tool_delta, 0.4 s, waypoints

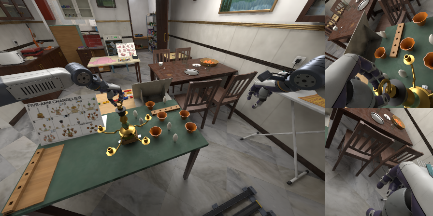R 417 298 407, 2 100 9, 17 -9 98, 26, tips 15 18 124, 15 76 125, 7 43 74, -10 40 66, -21 39 59. L -246 356 476, 0 100 1, -49 1 -87, 17, tips 17 -30 125, 24 -63 126, 6 -61 125, -10 -40 66, -22 -39 60. Base. Head 0 40. Camera 1477, 0 64 77, 100 0 0

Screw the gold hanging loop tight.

R500500500500500500501t500500500i500500501m500500500r500500500l499500500 L501498500500500543485t490493497i501503500m500500500r500500500l500500500 B500500500
